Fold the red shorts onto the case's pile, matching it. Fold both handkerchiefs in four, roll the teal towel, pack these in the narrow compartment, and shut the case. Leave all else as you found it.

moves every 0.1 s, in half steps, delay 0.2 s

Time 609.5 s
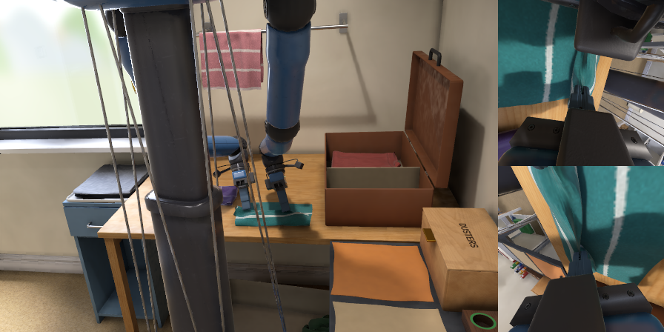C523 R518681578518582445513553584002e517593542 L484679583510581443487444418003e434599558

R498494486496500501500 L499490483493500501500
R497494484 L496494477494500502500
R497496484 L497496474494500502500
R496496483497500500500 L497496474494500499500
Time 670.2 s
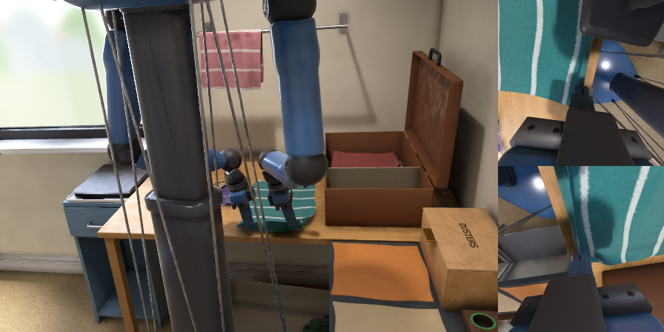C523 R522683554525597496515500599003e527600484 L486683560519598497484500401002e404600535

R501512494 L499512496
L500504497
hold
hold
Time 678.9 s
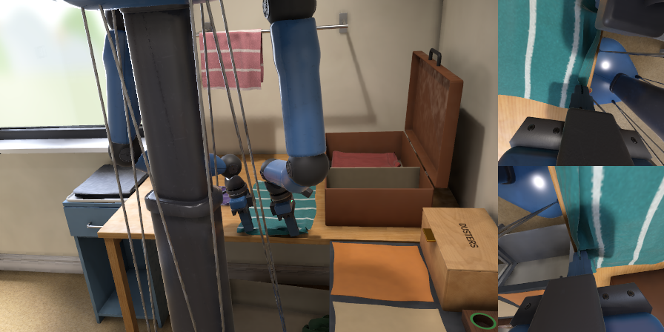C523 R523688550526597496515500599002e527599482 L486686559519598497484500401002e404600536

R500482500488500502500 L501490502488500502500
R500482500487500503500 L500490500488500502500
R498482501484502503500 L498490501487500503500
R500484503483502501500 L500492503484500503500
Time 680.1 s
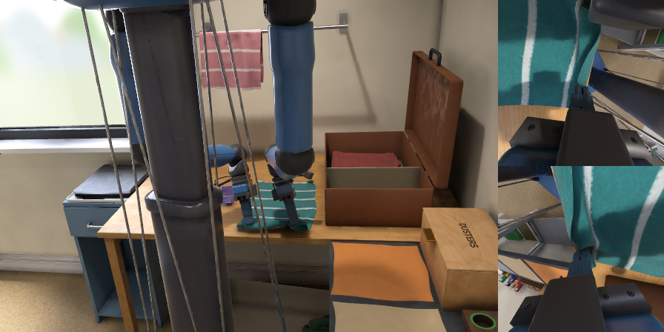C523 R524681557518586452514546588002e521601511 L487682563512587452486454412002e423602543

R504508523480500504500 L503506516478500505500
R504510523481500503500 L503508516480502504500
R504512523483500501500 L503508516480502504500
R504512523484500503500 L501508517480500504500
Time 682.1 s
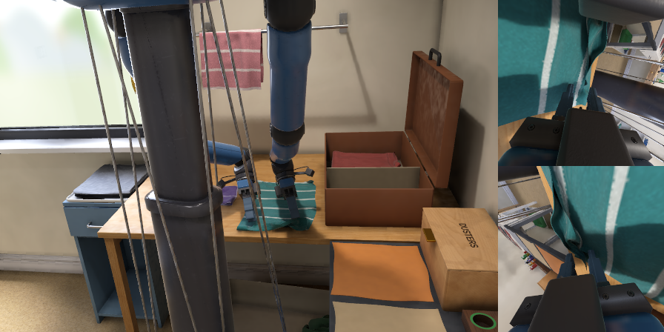C523 R526683566516574435511564576028e520594539 L488683570509573432489433427028e437599559

R505492525512500498500 L504492530513500497500
R504492523513500497503 L505490527516500497503
R502486512517500496500 L504484517520500496500
R500478503523500496505 L501478504525500495505
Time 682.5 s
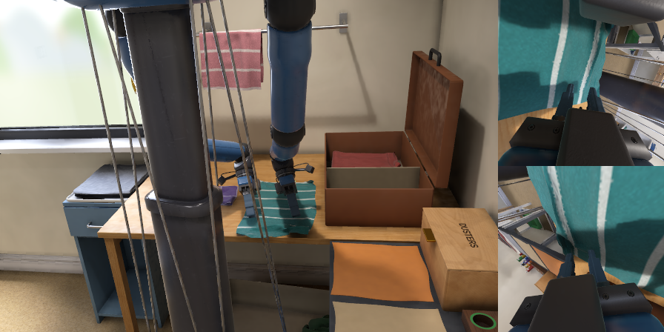C523 R527681571517578440512559580028e520595537 L489681576510578439488440421028e435599558

R500472497524500498500 L500474497527500495500
R499472493525500495500 L499474493527500495500
R496482483526500494500 L498480486527500495500
R494490474527500495500 L496488480527500495500
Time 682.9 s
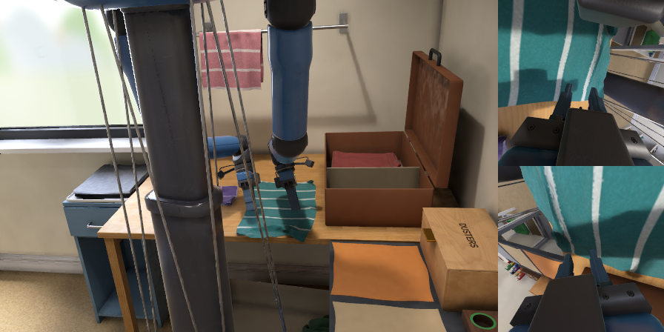C523 R527676572519587454514544589033e520600521 L489677577512588455486456411033e427601548

R496492470527500495500 L495492475527500495500
R496494470527500495503 L495494473527500495503
R496500470527500495500 L495500473527500495500
R495506473526500497504 L495506473525500495504
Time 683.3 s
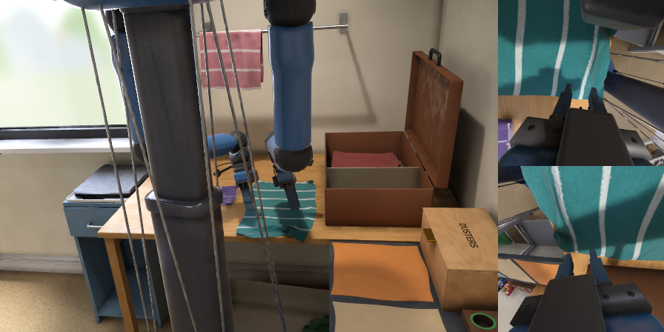C523 R526674566522594476515521597033e522602502 L488674572515596477485480403033e416601538

R497510474525500495500 L495510473525500495500
R496510477523500496500 L496510477522500495500
R497506487 L497504487513500497500
R499502496504500499500 L499500496
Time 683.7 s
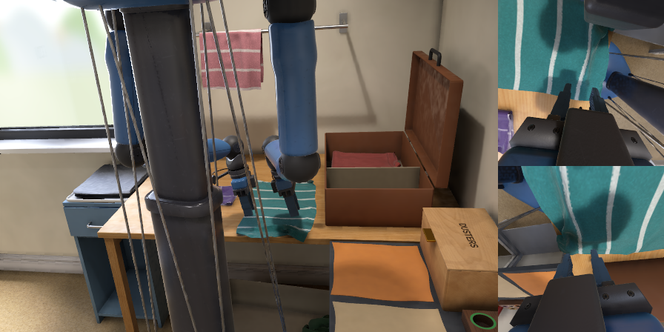C523 R525675560525596492515504599037e525600487 L487675566518598494485497401037e406600534

hold
hold
hold
hold
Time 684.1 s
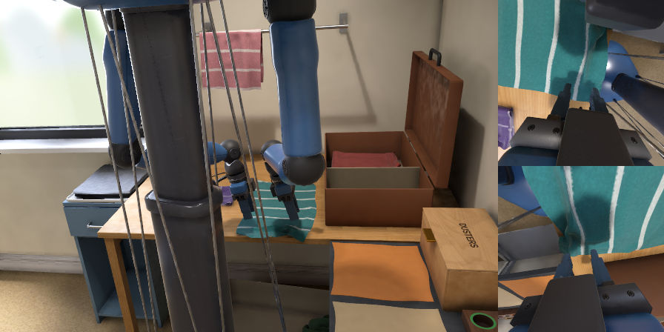C523 R525676559526597496515500599037e525600485 L487676565519598498485501401037e405600534

R500500503 L500502500
R502504512 L502506512
R504510523 L505512525
R506514529 L504514530
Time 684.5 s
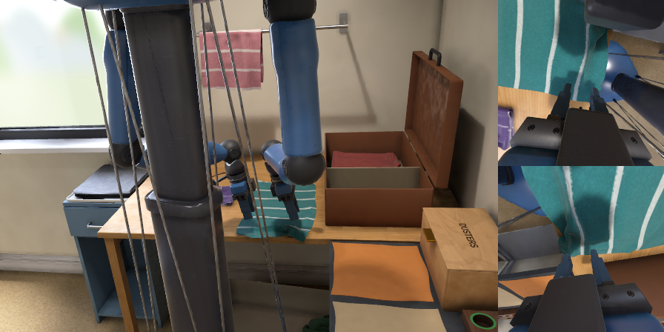C523 R525676560526597496515500599037e525600487 L487676566519598497485500401037e406600534

R507516530 L504514530
R506514529 L506514529
R503514526 L505516525498502501500
R501520517 L503520516
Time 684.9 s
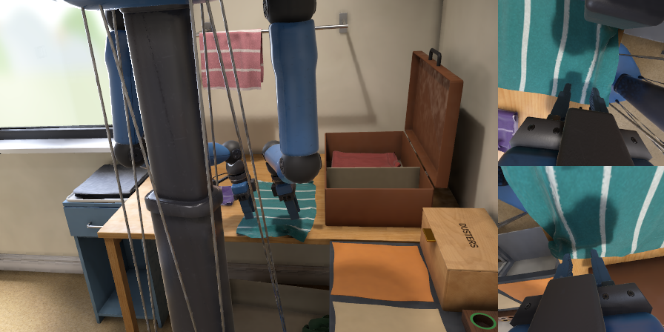C523 R526679566526597496515500599037e523601493 L488679572519598497485500401037e411601535

R500528510 L500526510
R501532507 L499530506
R501528504 L501528504
R501516502 L501518504
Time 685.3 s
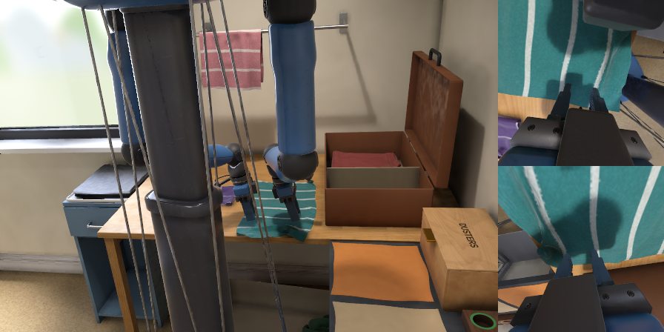C523 R526685570526597496515500599037e522602498 L489685575519598496484499401037e414601537

hold
hold
hold
hold
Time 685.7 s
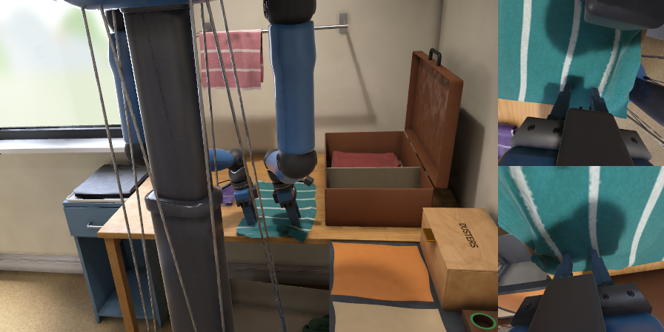C523 R526687570526597496515500599037e522602499 L489688576519598496484499401037e415601538

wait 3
L499502498
hold
L500500500
hold
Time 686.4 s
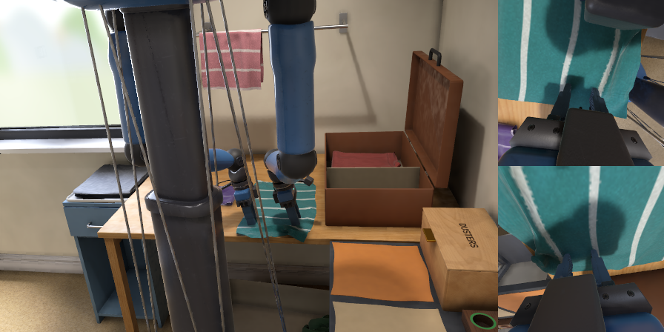C523 R526687570526597496515500599037e522602499 L489688576519598496484499401037e415601538

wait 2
R501500504 L501500504
R500500513 L502500512
R503500519 L504502517
R504500520 L504500520
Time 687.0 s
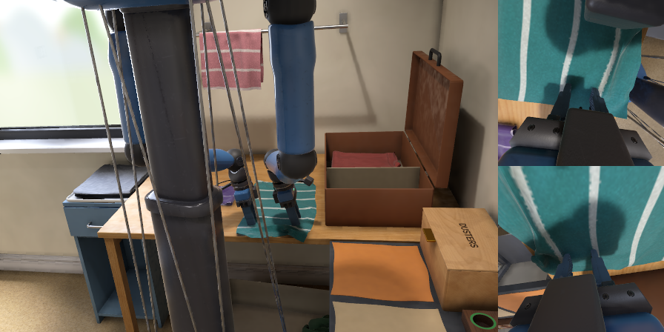C523 R527687571526597496515500599037e522602500 L489688577519598496484499401037e416601538

R504500520 L505500522
R504500520 L504500520
R504502520 L504500520
R504502520 L504500520
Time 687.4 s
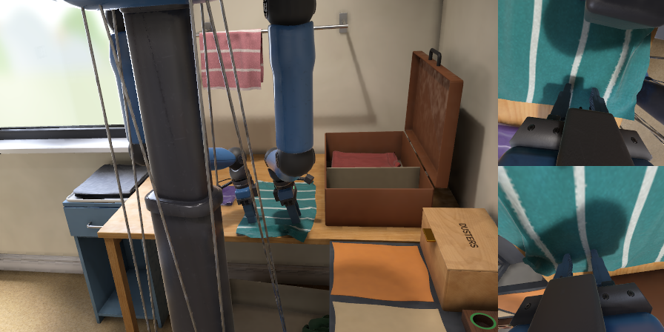C523 R527687576526597496515500599037e522602504 L490688582519598496484499401037e419602540

R504500520 L503500519
R504502520 L503502519
R503502516 L503502516
hold
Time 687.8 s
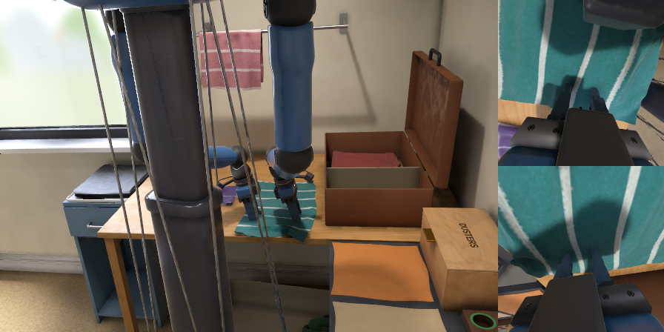C523 R528688579526597496515500599037e521601509 L490688585519598496484499401037e421602542

hold
hold
R499486498 L500486497
R499472496 L499472496500498500500
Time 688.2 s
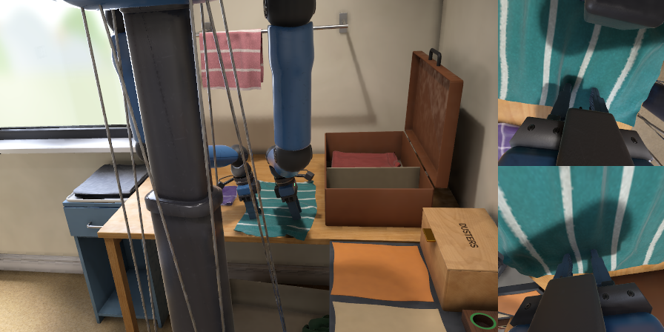C523 R528688581526597496515500599037e521601510 L491688587519598496484500401037e422602542

R499466496 L501464494502498499500
R498466491498502501500 L500464490
R496466477 L495468475
R494470461500500500503 L492470462
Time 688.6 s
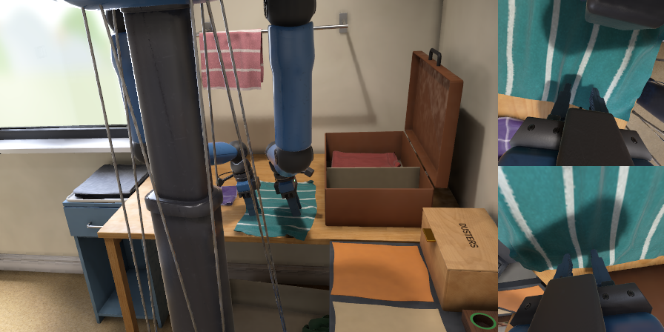C523 R528682580525597496515500599037e521602506 L491682586519598497485500401037e419602540

R491472455 L493472457
R493474457 L493474457
R494486458 L494486458
R495498463 L494498461500500500503
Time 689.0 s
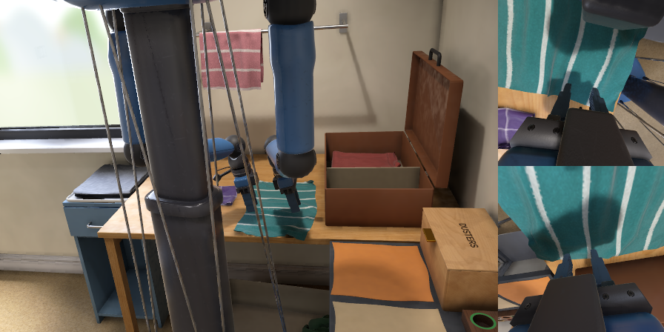C523 R527675572525597496516500599037e523601496 L489676578519598498485500401037e412601536

R495504465 L495504465
R495504465 L493504467
R493504464 L495504465
R493504467 L495504465
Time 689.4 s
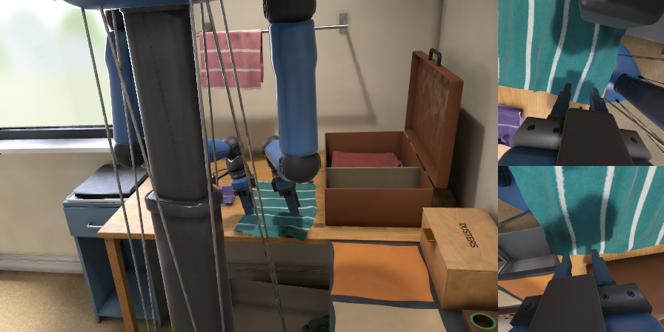C523 R525675564525597496516500599040e524601489 L488675570519598498485501401040e407600534

R496502480 L495502478
hold
hold
L501500502
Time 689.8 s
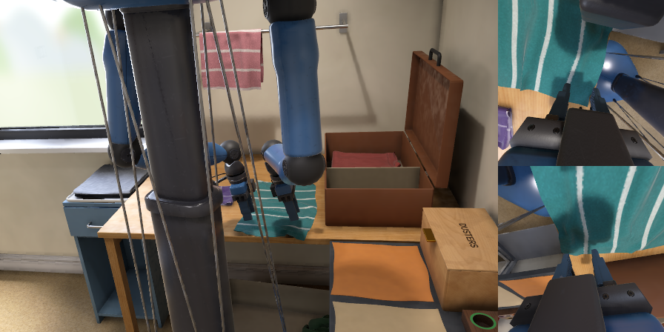C523 R525675558525597496516500599040e525600485 L487676564519598498485501401040e404600534

hold
hold
R496510485509500498500 L497508490504500499500
R493520470520500496503 L493516479509500498500
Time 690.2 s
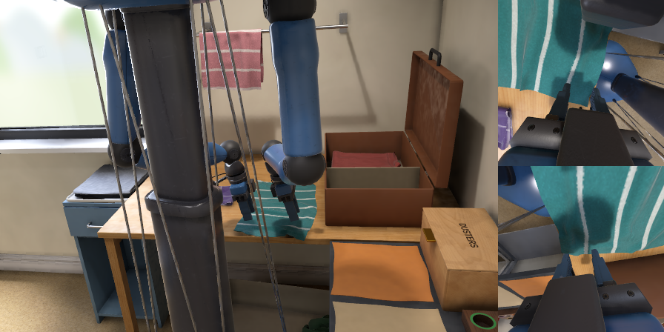C523 R525676558525597496516500599040e525600485 L487676564519598498485501401040e404600534

R491522461523500496500 L491520476512500498500
R491522464523500496504 L491520476512502498500
R490522466522500495500 L492520478512502498500
R492522468520500496500 L492520481510500500500
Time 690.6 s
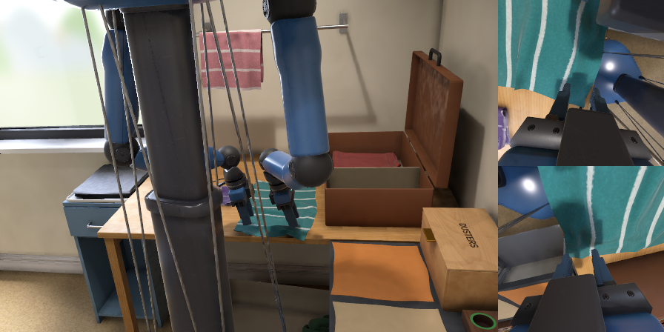C523 R523680552528596509516486598044e532597474 L486679560520598504485507401040e400599536

R495524481514500498500 L495520488
R498524494 L499522496502500499500
R500524500 L500524500
R500522500 L500524500
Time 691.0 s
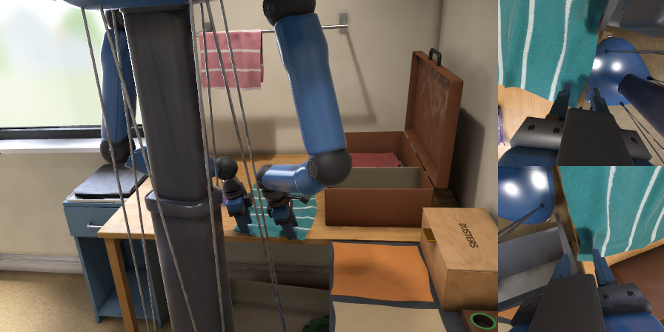C523 R522685547530593521515474595044e539595472 L484684557521597510484513402040e399599538

R500516500 L500516500
R500508500 L500508500
R500504500 L500506500
R500504500500500500497 L500506500
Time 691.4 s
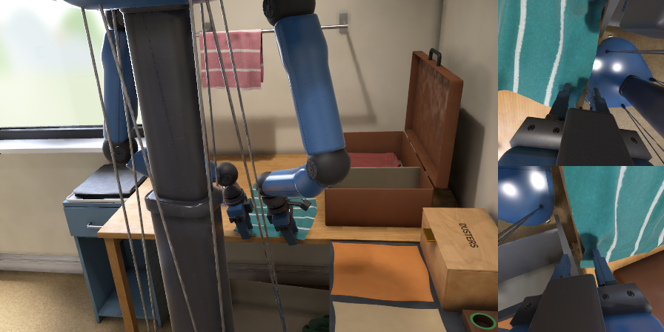C523 R522689547530593521515474595044e538595473 L484688557521597510484514402040e400599538

R500502503497500500500 L500502503
R500500503496500501500 L500502503498500501497
R501500504496500501500 L501500504496500501500
R503500503493500501497 L501500504
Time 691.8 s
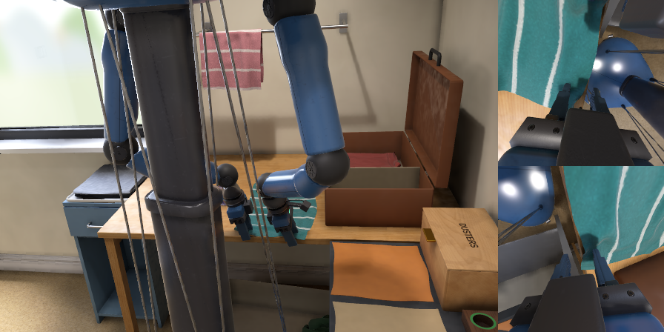C523 R522689547530593520515475596043e537596474 L484689557521597510484514402040e401599538

R501500504493500501500 L501500504497500500500
R501500504493500501497 L501500504496500501497
R501500504493500501500 L501500504496500501500
R501500504493500501497 L501500504496500501497
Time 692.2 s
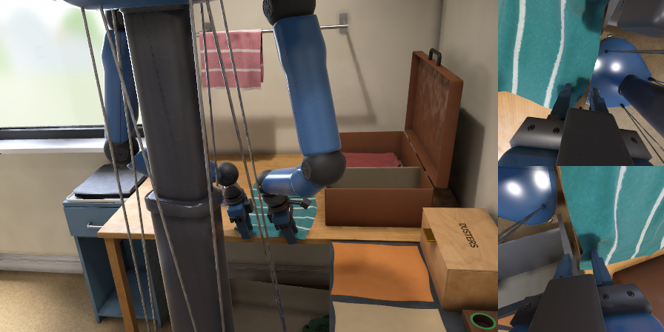C523 R522689548529594516516479596035e535596475 L485689558521598508484511402034e401599537

R501500504491500502500 L501500504496500501500
R501500504490500503497 L501500507496500501497
R502500506490500500500 L502500509496500501500
R502500506490500500497 L502500512496500501497
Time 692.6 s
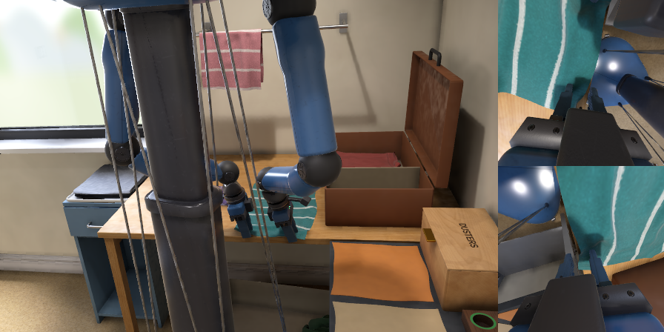C523 R522689549528595511516484597029e532597476 L485689558520598504484507401031e402600536

R502500506490500500500 L502500512496500501500
R502500506488500502497 L502500514496500501500
R501500507488500502500 L503500516497500500500
R499500506491500502497 L500502510496500501497
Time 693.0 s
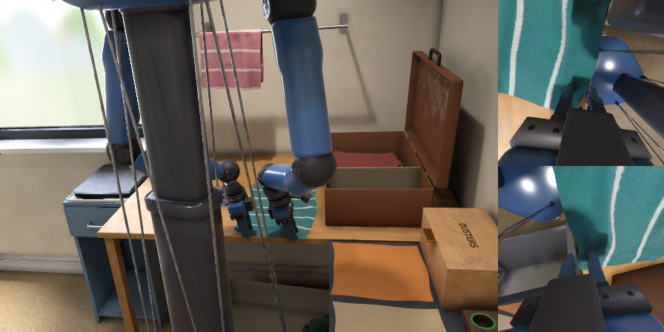C523 R522688549527596503516492598023e530598479 L485688559519598500485503401028e404600536

R500500503491500502500 L500500503496502501500
R500500500491500502497 L500500500496502501497
R500500500 L502500499497500500500
R501500502499500498497 L501500502500500500497
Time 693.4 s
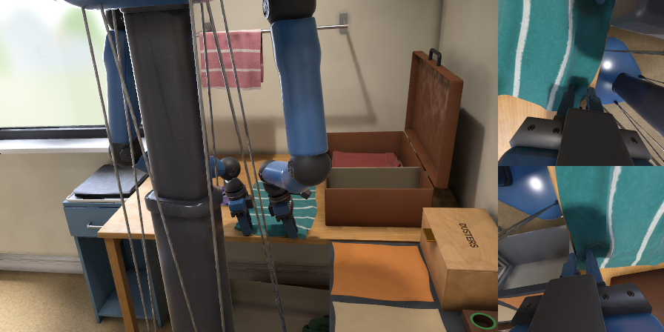C523 R522688551526597497516498599017e528599482 L485688561519598497484500401022e405600535

L500500503500500500500
R501500504500500500497 L500498503500500500497
hold
R501498502500500500497 L500498500500500500497
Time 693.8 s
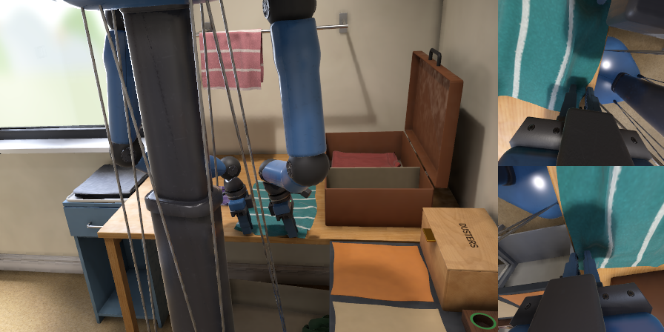C523 R522688551526597496516500599011e528599483 L485688561519598497484500401016e405600535

R500498500
R500500500500500500497 L500498500500500500497
R500500500
L500500500500500500497
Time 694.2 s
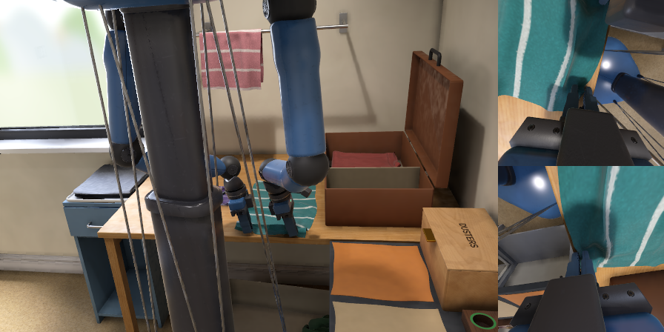C523 R522688551526597496516500599002e527599483 L485688561519598497484500401010e405600535

hold
L500500500500500500497
hold
hold
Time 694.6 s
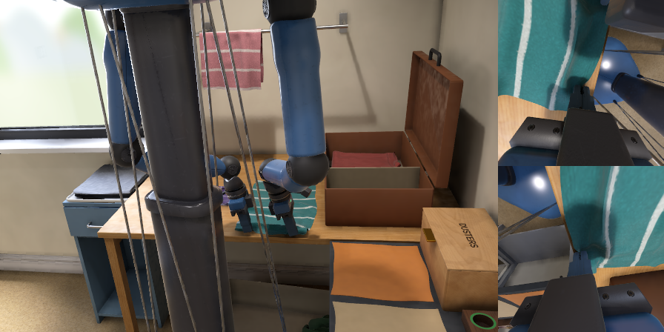C523 R522688551526597496516500599002e527599483 L485688561519598497484500401002e405600535

hold
hold
L500502500500500500505
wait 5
R499492496496500501500 L498494494496500501500
R500484490491500502500 L497486490491500502500
R498482488490500500500 L497482487491500502500
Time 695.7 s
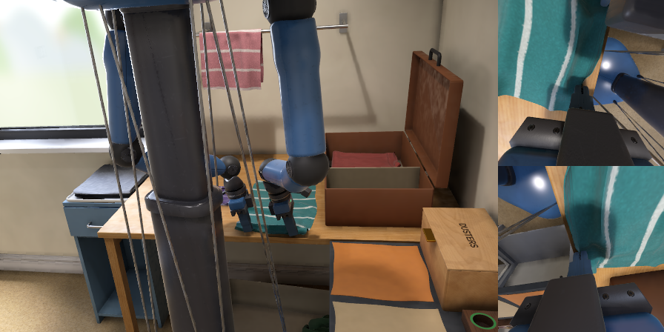C523 R522687551525597495516501599002e527599483 L485687560519598496484499401002e405600535

R498482488490500500500 L498482486491500502500
R499482493488500502500 L498482488490500503500
R502482499485500504500 L498482494485500504500
R502480509480500504500 L500482503480500504500
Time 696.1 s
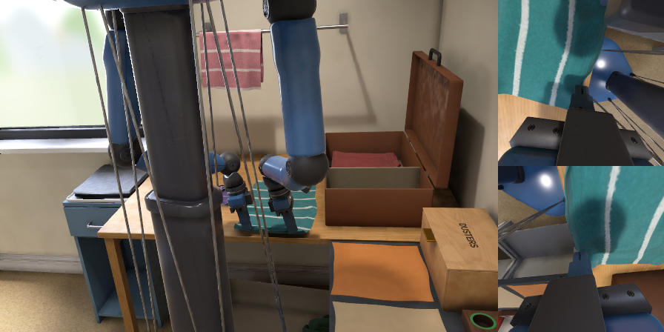C523 R522684548525596488516508598002e527599483 L484684558518598489484492402002e405600535

R503480516476500502500 L502482509475500505500
R504484523474500503500 L502484514474500506500
R505486525473500505500 L503486519473500505500
R503488526475500505500 L504490520475500505500
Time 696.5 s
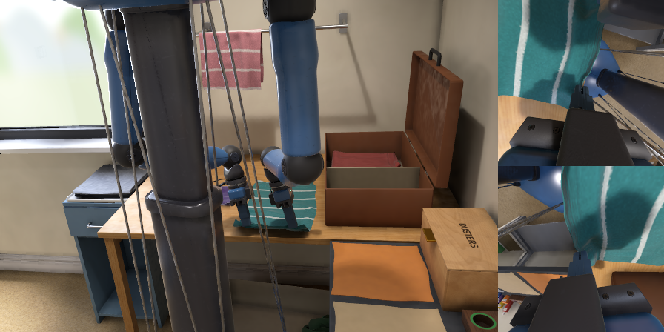C523 R522679551522594474515523596002e523601493 L484680559515595474485476404002e411601535

R505492527480500504500 L505494522480500504500
R506496526483500501500 L504496523483500504500
R503498526486498502500 L504498523484500503500
R503498526486500502500 L505500525484500503500
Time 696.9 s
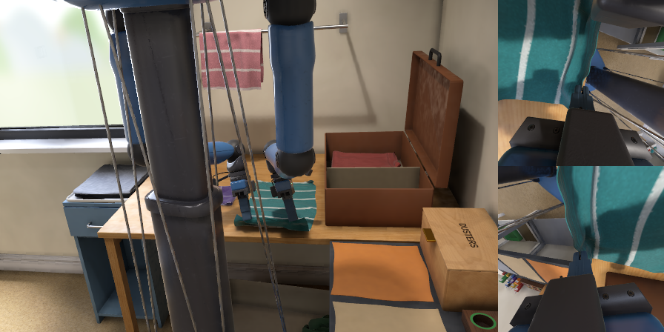C523 R523677557519589458514540590002e521602507 L485678563512590458486459410002e420602541

R505500527486500502500 L503500526485500504500
R505502527487500503500 L503502526487500503500
R506504526488500502500 L505504525488500502500
R505506525493500501500 L504506523490500503500
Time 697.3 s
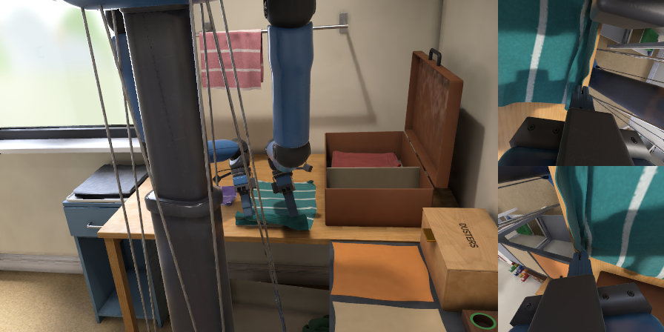C523 R524677563518584448513550585002e520600520 L486678569510584447487449415002e427601548

R504510523496500501500 L502508522491500502500
R504512523 L504512520
R504514523 L504514520496500501500
R504516523500500500500 L502514522496500501500
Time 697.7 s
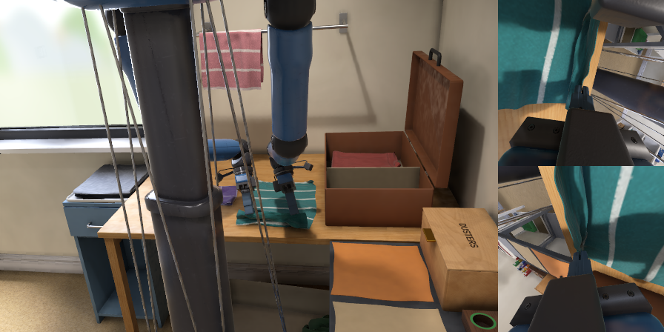C523 R525679568517581443513555582002e520597530 L487680574510580441488442419002e433600555

R504516520 L504514523496500501500
R504514523497500500500 L504514520496500501500
R504514520 L503512519
R503508513 L502508512498500501500
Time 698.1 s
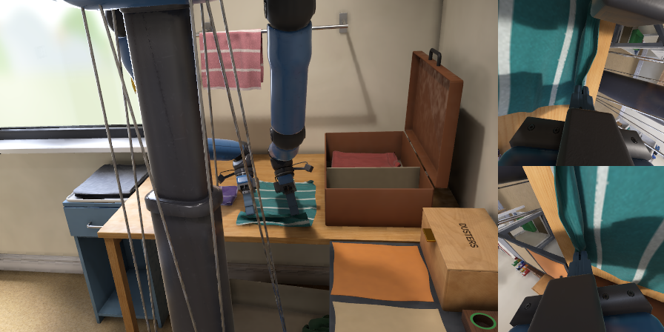C523 R526683573517580443513556582002e520594540 L488683579509578438488439422002e438598562

L501502504
hold
R499498498
hold
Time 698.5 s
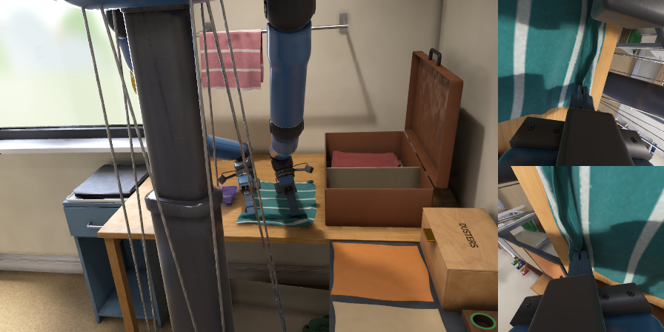C523 R526684575517580442513556582002e520592543 L488684581509577437488438422002e440597565

hold
R499500493 L499500496499500498500
R498498486497500500500 L498498488
R496498483496500501500 L497498484497500500500
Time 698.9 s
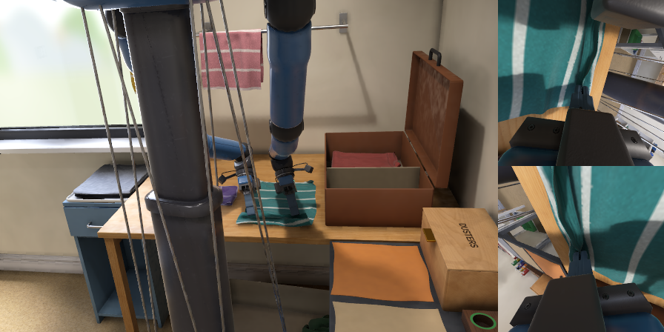C523 R526684575517580442513556582002e520593542 L488684581509577437488438422002e440597565

R497498484496500501513 L497498484497500500513
R498498491 L499496493
R500498503500500500520 L500496503500500500520
R501496507 L501496507
